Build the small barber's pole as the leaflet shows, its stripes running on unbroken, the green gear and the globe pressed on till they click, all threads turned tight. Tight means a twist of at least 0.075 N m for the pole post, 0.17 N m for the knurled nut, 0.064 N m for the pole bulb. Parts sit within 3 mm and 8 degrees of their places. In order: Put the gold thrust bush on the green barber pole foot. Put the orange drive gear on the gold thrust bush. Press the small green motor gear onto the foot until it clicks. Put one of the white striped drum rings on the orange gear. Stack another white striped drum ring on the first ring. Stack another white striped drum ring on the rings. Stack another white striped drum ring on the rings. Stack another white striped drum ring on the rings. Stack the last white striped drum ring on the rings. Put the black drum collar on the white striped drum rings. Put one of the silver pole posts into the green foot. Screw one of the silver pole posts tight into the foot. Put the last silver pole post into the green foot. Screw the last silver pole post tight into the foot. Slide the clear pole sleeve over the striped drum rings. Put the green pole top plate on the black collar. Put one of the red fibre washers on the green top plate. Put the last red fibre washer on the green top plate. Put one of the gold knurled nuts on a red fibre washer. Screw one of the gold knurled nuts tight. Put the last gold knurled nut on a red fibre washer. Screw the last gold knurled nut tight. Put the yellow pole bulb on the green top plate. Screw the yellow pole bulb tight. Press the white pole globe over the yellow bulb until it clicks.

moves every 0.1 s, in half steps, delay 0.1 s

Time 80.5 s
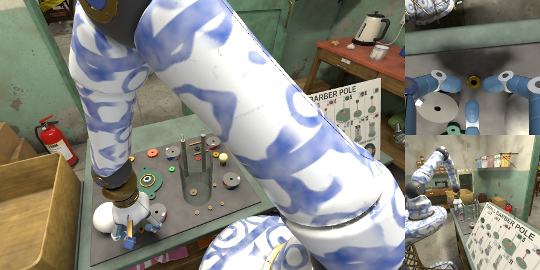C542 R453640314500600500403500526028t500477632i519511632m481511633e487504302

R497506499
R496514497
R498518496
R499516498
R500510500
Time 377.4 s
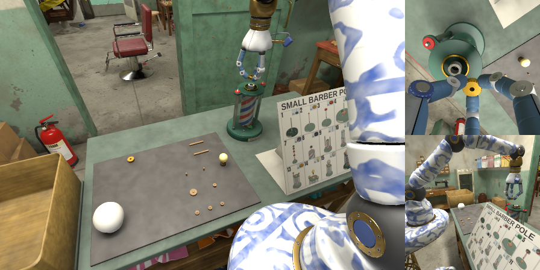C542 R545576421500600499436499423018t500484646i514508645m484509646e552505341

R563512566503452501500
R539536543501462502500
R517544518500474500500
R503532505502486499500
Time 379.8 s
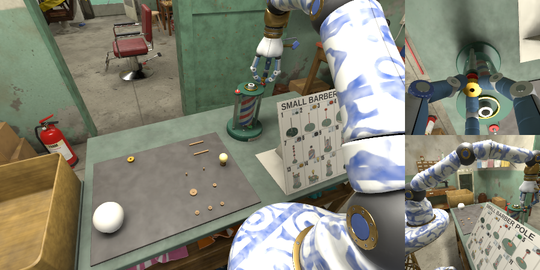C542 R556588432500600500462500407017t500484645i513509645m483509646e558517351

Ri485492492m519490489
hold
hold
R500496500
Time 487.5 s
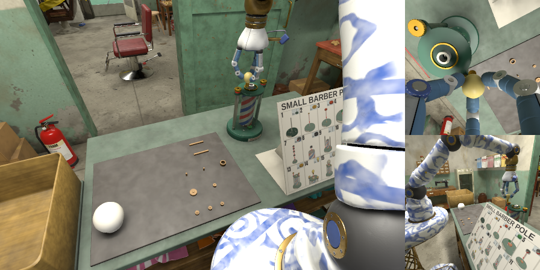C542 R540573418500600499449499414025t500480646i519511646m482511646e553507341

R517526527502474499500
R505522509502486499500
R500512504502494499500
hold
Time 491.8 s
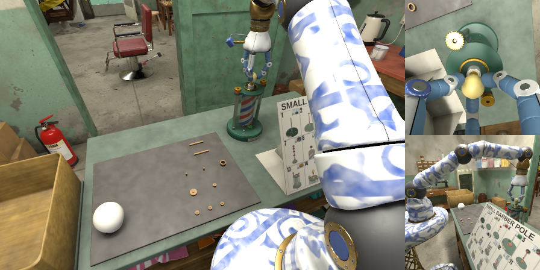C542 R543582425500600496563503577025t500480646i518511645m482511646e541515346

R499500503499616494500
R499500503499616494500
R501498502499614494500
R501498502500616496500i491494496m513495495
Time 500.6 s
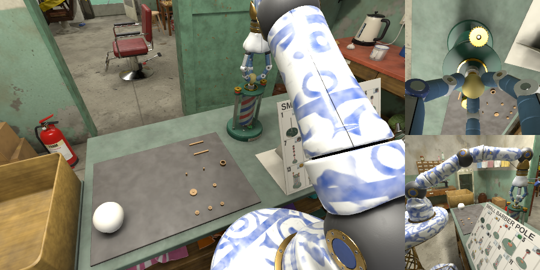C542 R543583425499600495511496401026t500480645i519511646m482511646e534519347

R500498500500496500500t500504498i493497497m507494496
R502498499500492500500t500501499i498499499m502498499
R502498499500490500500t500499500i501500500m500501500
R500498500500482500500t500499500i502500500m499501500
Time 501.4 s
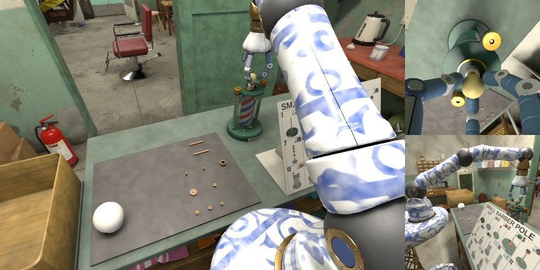C542 R543583425500600495560497420031t500477645i521512646m480512646e536518347

R501500497500384504500t500499500m499501500
R499500498500386504500t500498501i501500501m498501500
R500500500500386504500t500498501i501501501
R502498499501384506500t500498501
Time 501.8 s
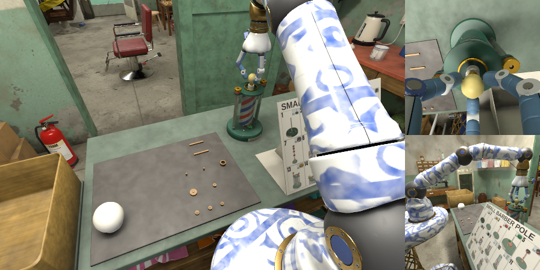C542 R543583425500600496600500492033t500476646i522512646m479513647e539516346

R502498499501386506500i501501500m499500500
R500500500500388504500
R500502500500384504500
R500500500498386505500t500499500
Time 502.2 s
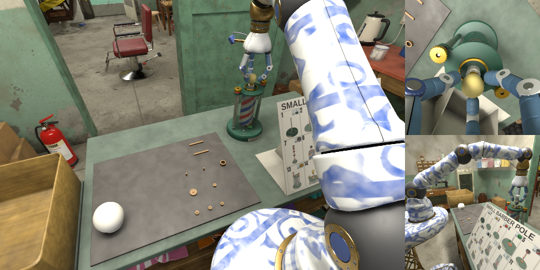C542 R543583425500600496571503570036t500475646i522513647m478513647e542515346

R501498497498386505500
R502500499501386506500
R500500500501386506500
R500500500501386506500
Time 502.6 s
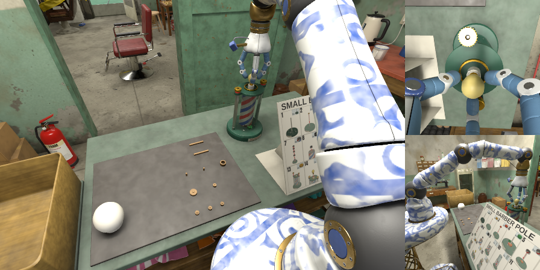C542 R543583425499600496494504600036t500474646i523513647m477513647e545515346

R498500501500386504500
R500498500500386504500
R500500500498384505500
R500500500499386507500
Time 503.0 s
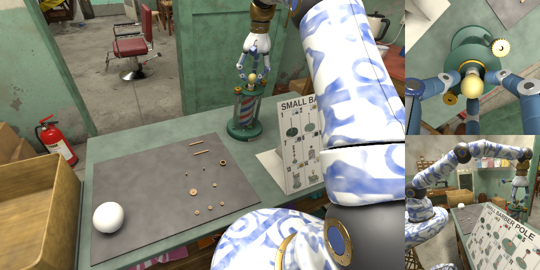C542 R543582425499600496421502561036t500474646i523513647m477513647e548515346

R500500500501386506500
R500500500501386506500
R500500500500386504500
R500500500500386504500
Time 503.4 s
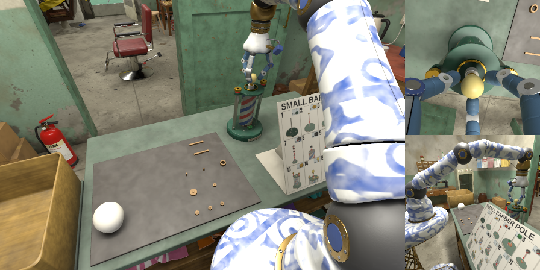C542 R543582425499600496402498480036t500474646i523513647m477513647e551516347

R500500500501386506500
R500500500501386506500
R498500501501386506500
R500500500500396504500
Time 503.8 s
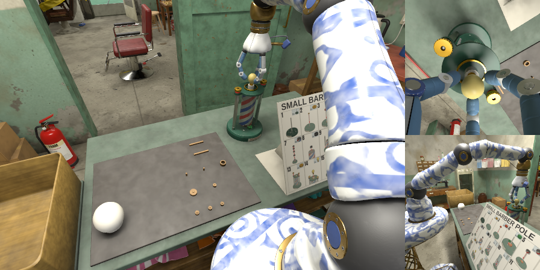C542 R543583425499600495451495413036t500474646i523513647m477513647e554517347

R500500500501434502500
R500500500501476502500
hold
R500498500500500500500
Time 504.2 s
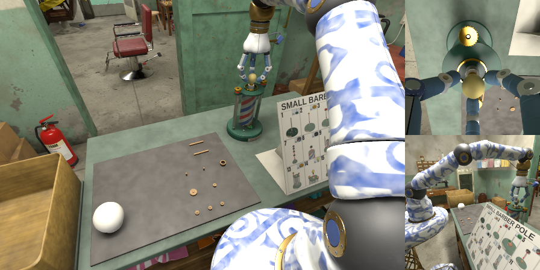C542 R543583425499600495489495401036t500474646i523513647m477513647e555517347

hold
Rt500502500i498499500m502498500
R502500499500506500500t500504500i496497500m504497500
R499500498500514500500t500504500
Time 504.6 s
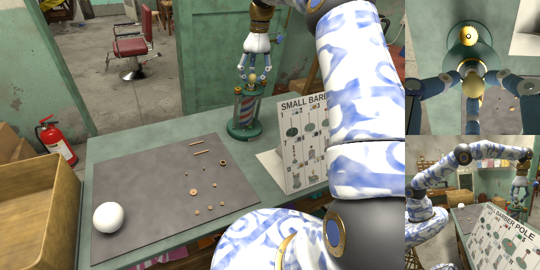C542 R543582425499600495489495401035t500474646i522513647m478513647e555517347

R499500498499532498500t500504500i496497500m504498500
R500500500499552498500t500501500i498499499m501499499
R500500500500578496500t500503498i494498497m505497497
R500500500499600494500t500505497i491496496m508495496
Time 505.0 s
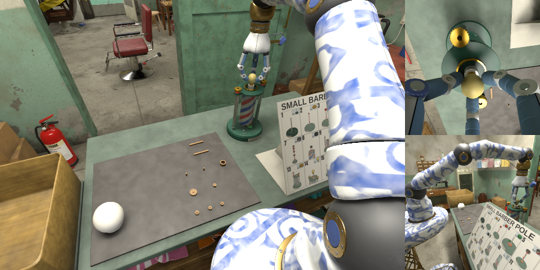C542 R543583425499600495459495409028t500477647i520511647m481511646e554517347

R500500500499610494500t500506497i491496496
R500498500500614496500t500507497i490495496m509495496
R500498500502614495500m509494496
R502498499499614494500
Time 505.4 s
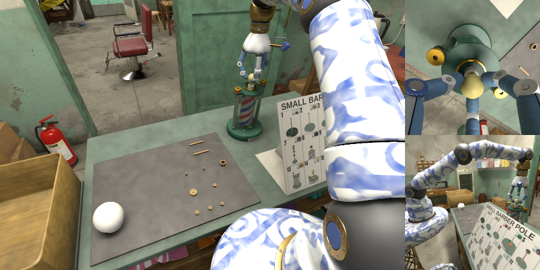C542 R543583425499600496405497468026t500478645i519510646m482510646e551516346

R501498497499612494500
R502500499499614494500
R499498498499614494500
R499498498499614494500
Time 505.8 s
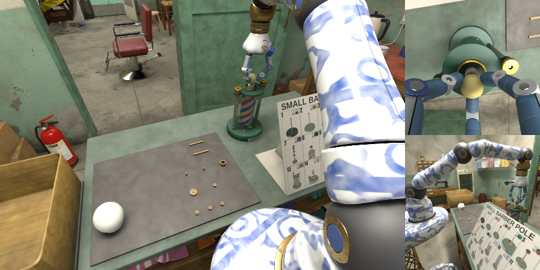C542 R543583425499600496413501549026t500478645i518510646m482510646e548515346

R501498497500614496500
R501498497500614496500
R500500500499614494500
R500500500499612494500
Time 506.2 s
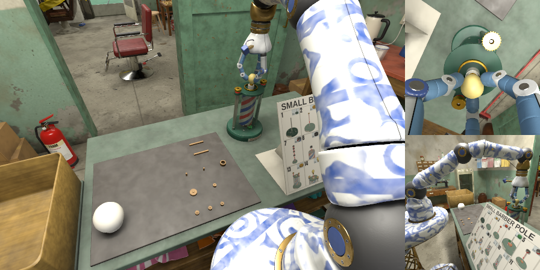C542 R543583425499600496480504598026t500479645i518510646m482511646e544515346

R499498498499612494500
R499498498500612496500
R500500500500614496500
R500498500499614494500
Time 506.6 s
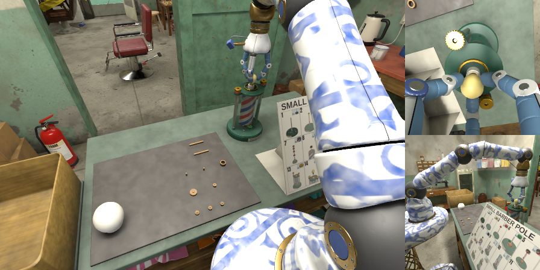C542 R543583425499600496560504580026t500479645i518510646m482511646e541516346

R499498498499612494500
R499500498499612494500
R500498500500614496500
R500498500500614496500
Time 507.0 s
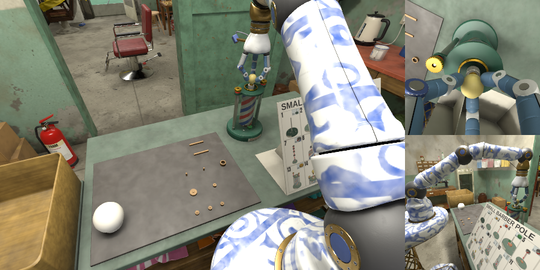C542 R543583425500600495600501508025t500479645i518510646m482511646e538517347

R500498500499612494500
R498498501499608494500
R500500500500594496500
R500498500500572496500m509492495
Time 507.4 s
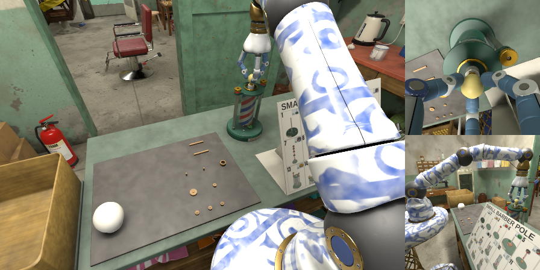C542 R543583425499600495574497433025t500479645i518510646m482511646e536518347

R500498500500564496500
R500498500501564497500
R500498500501562497500
R500498500499558498500
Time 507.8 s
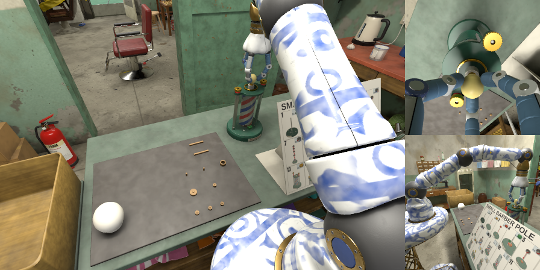C542 R543583425499600496533496406025t500479645i518510646m482510646e534518347

R500498500499536498500
Rt500504499i492497496m508494496
R500498500500502500500t500503500i493497497
Ri494497497m507495496
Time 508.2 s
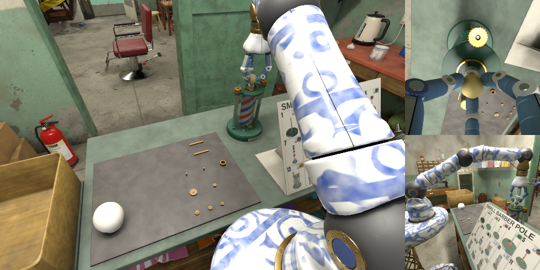C542 R543583425499600495512496401026t500479645i518510646m482510646e534519347

Rt500503499
Ri495498498m506496497
R501500502500496500500t500501499i498499499m502499499
R501500502500494500500t500499500i501500500m499500500
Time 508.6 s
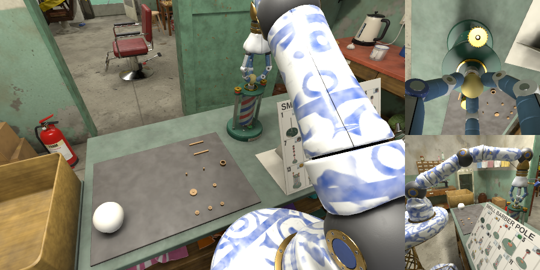C542 R543583425499600496512496401026t500479646i518511646m481511646e534519347

R500500500500490500500t500498500i501500500m499500500
R500500500500480500500t500497500i502500500m499500500
R500500500499446503500t500497500i502501500m499501500
R500500500500410504500t500499500m499501500
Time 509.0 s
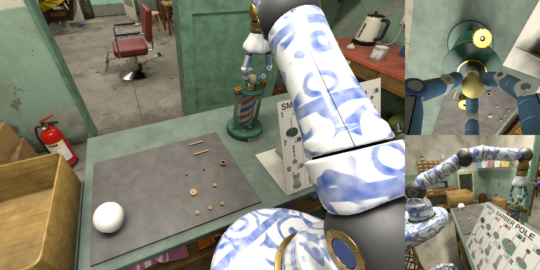C542 R543583425499600495533496406031t500476646i520512646m479511646e535519347

R500500500500392504500m499501500
R499498498500388504500
R499500498500388504500t500499501i501501500m499501500
R499500498501388506500
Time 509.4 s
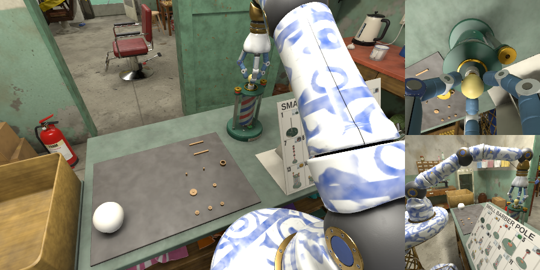C542 R543583425500600496592498460033t500476646i521512646m478512646e537517347

R500500500501388506500t500498501i502501500m499501500
R502500499500388504500
R500500500500388504500
R500498500500390504500
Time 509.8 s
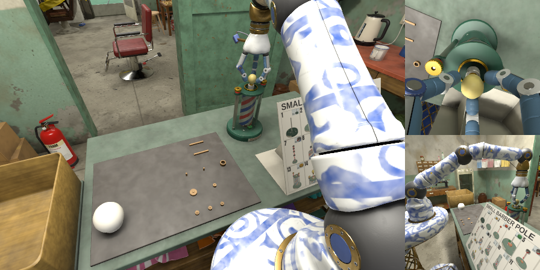C542 R543583425500600496591502542036t500474647i523513646m478513647e540516346

R499500498498390505500
R501500497498388505500
R500500500501388506500
R500500500501390506500
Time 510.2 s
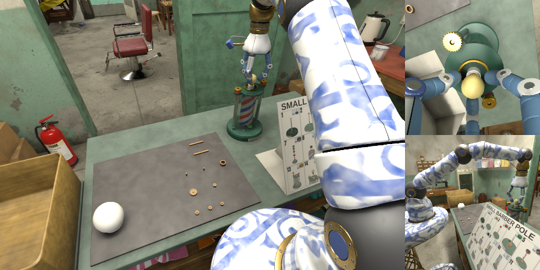C542 R543583425500600496529504596036t500474647i523513646m477513647e543515346

R500500500500390504500
R502500499500388504500
R500498500499388507500
R500498500499388507500
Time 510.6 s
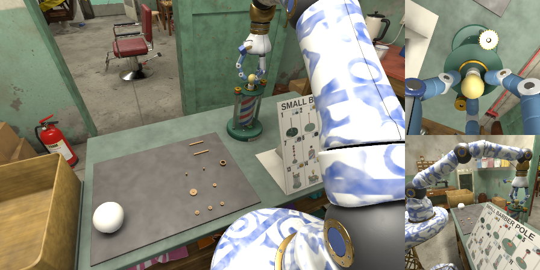C542 R543583425499600496449503586036t500474647i523513646m477513647e546515346

R500500500500388504500
R500500500500390504500
R500500500500390504500
R500500500500396504500
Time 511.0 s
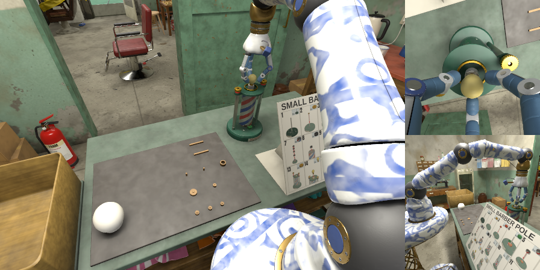C542 R543583425499600496402500520036t500474647i523513646m477513647e549516347

R499500498500434504500
R500500500501474502500
R500500500
hold
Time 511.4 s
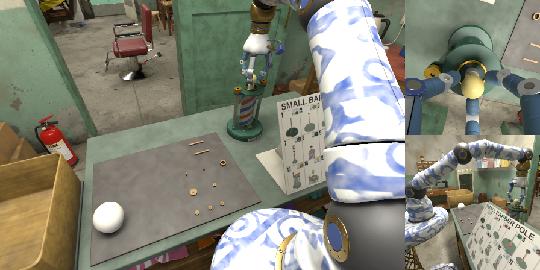C542 R543583425499600496401499490036t500474647i523513646m477513647e551516346

R500500500500502500500t500503500i498499500m502499500
R500500500500508500500t500505500i496498500m504498500
R500500500500516500500t500505500
R500498500499530498500t500504500i496498500m504498500
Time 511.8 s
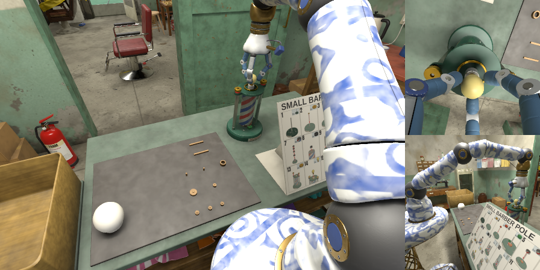C542 R543583425499600496400499496030t500478647i520512646m480512647e550515346

R500500500499546498500t500502499i499499499m501499499
R500500500501554497500t500505498i495497498m505497498
R500500500501554497500t500507497i493496496m508495496
R500500500499556498500t500507497i492496497
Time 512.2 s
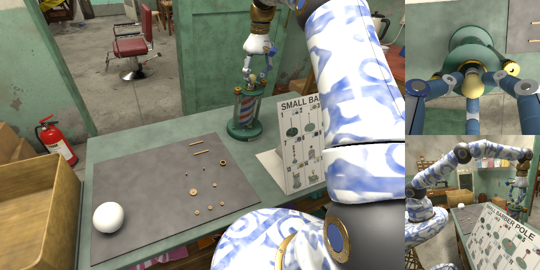C542 R543583425499600496406500533027t500479647i519511646m482511646e549515346

R500498500499560498500t500508497i491495496m509494496
R500498500500562496500
R499498498500562496500i491495496m509494496
R499498498501562497500
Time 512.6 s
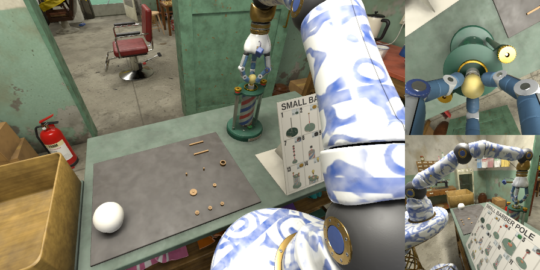C542 R543583425499600496430502571026t500479647i518510646m482511646e547515346

R500498500499562498500
R500498500499564498500
R500498500500562496500
R499498498500562496500t500507497i492498497m506495497
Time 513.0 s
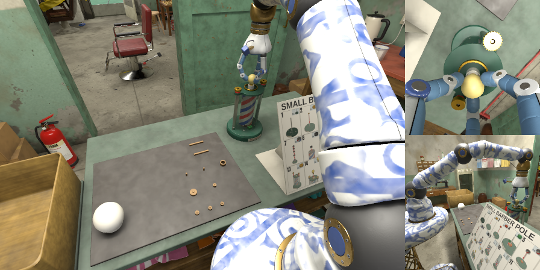C542 R543583425499600496470504595026t500479647i519509646m483512646e545515346

R500500500501562497500t500506497i493500498m504494497
R500500500501564497500
R500500500499560498500i492501498m504492497
R500500500499546498500i490501497m505491497
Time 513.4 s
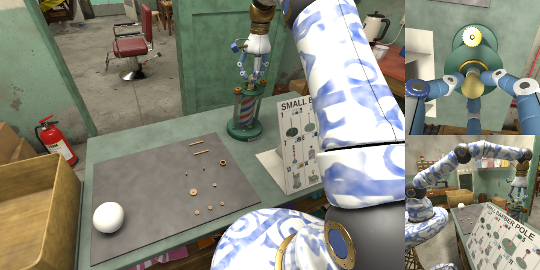C542 R543583425499600496516504599026t500479646i519509646m482512646e544515346

R500500500499530498500t500505498i493501498m504492497
R500500500499522498500i492500497m505493497
R500500500500500500500t500506498i491500497m506492497
hold
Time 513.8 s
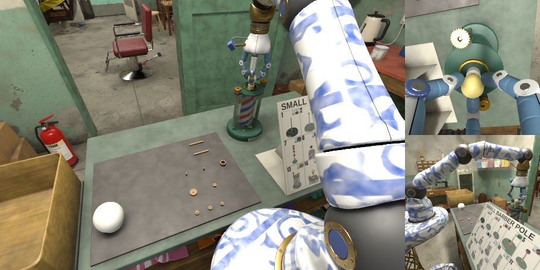C542 R543583425499600496529504596026t500479646i518511646m482511646e543515346

Ri492498497
Ri493497497
hold
Rt500507497m507493496
R500500500500506500500i491496496m508492495
R500500500500512500500t500508497
